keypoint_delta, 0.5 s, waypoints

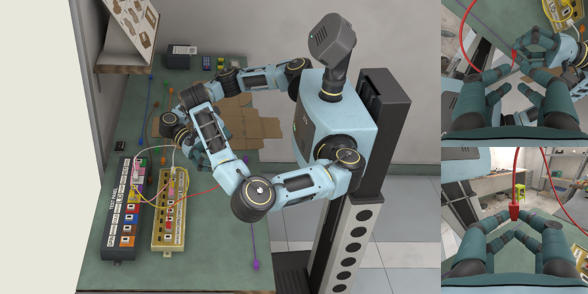R 26 997 1108, 74 21 -64, -65 0 -76, 10, tips 19 -14 131, 19 13 131, -19 6 128, -19 -6 128. L 22 883 1086, 28 91 32, -76 0 65, 13, tips 18 16 129, 19 -13 128, -19 -13 129, -19 13 128. Base. Camera 1173, 2 64 77, 100 -4 0

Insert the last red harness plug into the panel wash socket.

R500500500493500492506500508t500509497i500487495m500494497r500506497 L522569524494500507508500495t500503502i500494503m500493503r500506503 B500500500
